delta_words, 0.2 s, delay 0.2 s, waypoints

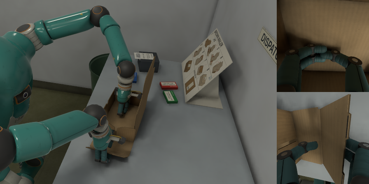R -26 719 610, 20 95 26, -21 30 -93, 21, tips 0 -19 129, 12 21 130, -12 17 131. L 13 739 853, 1 100 -1, -22 -1 -97, 0, tips 0 3 125, 12 0 126, -12 0 126. Base. Camera 1537, 7 58 81, 99 -12 0

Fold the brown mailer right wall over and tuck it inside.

R right 1 tipleft 1 close 4t500504500i500500500m500501500 L left 2 down 10 near 1 cw 1 open 1t500492495i500507498m500507497 B500500500
